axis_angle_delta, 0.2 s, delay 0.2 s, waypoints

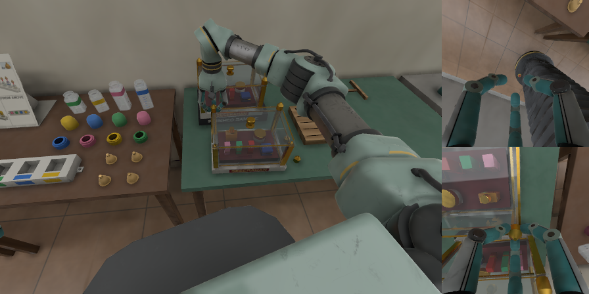R 623 -191 173, 0 0 -100, 77 64 0, 21, tips 0 -18 147, 15 10 147, -16 9 148. L 298 345 273, 0 0 -100, 67 -74 0, 34, tips 0 25 146, 21 -13 147, -22 -13 147. Base. Camera 93 -25 637, 58 -21 -79, -34 -94 0

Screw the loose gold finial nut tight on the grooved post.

right position: 0.0 0.1 -0.1; rotation: 0.00 0.03 -1.00 6.7; gripper: 0.3; thumb: 0.0 1.6 -0.9; index: -1.8 -1.1 -1.3; middle: 2.2 -1.1 -1.4
left position: 0.0 -0.1 0.0; thumb: 0.0 0.0 0.0; index: 0.0 0.0 0.0; middle: 0.0 0.0 0.0
base: 0.0 0.1 0.0
